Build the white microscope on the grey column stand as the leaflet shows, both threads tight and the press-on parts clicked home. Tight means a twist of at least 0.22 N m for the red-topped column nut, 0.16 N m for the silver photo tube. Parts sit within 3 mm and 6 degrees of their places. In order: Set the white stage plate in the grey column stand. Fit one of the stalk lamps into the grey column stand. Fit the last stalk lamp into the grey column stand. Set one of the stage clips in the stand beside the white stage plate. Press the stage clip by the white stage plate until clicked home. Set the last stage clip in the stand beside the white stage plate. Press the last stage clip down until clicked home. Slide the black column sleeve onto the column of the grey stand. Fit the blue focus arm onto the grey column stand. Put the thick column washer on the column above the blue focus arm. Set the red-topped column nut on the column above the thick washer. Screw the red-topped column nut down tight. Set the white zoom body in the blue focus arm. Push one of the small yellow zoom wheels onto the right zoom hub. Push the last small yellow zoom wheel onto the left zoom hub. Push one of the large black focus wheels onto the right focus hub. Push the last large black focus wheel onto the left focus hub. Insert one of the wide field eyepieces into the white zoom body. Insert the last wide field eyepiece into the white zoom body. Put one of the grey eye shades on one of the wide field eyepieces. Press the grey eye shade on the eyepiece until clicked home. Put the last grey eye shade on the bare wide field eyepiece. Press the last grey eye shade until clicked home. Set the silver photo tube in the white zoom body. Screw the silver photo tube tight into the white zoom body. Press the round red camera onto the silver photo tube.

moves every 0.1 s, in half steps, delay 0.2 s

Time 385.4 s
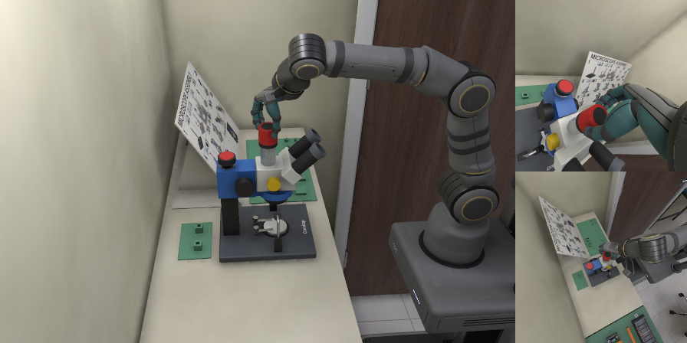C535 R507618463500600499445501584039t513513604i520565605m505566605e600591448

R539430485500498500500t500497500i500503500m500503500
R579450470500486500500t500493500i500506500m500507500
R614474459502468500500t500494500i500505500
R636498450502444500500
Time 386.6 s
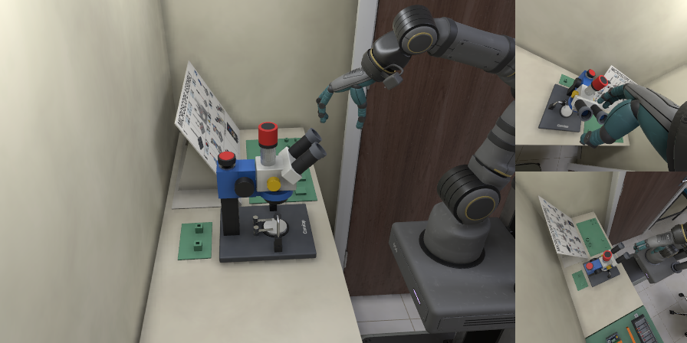C535 R544607449500600500411500545060t513503605i520575605m505575605e639592451

hold
hold
hold
R497500504
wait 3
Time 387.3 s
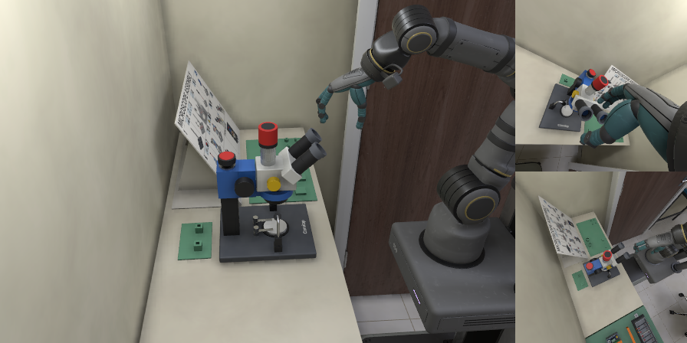C535 R544607450500600500411500545060t513503605i520575605m505575605e639592451

hold
hold
hold
hold
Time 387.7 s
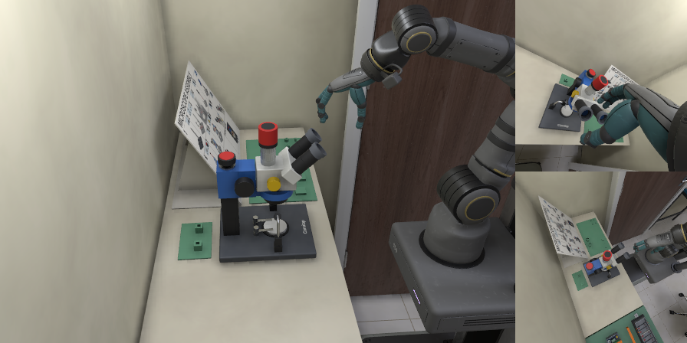C535 R544607450500600500411500545060t513503605i520575605m505575605e639592451

hold
hold
hold
hold
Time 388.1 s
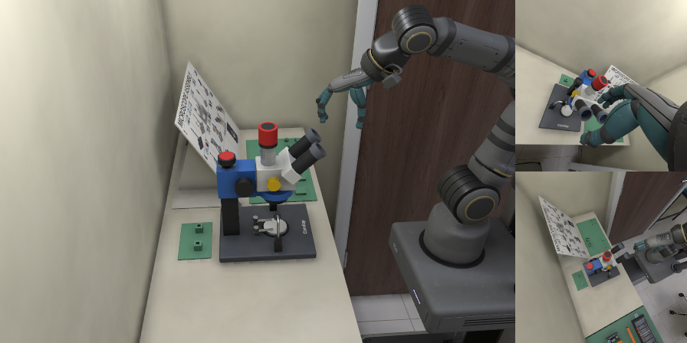C535 R544607450500600500411500545060t513503605i520575605m505575605e639592451

done
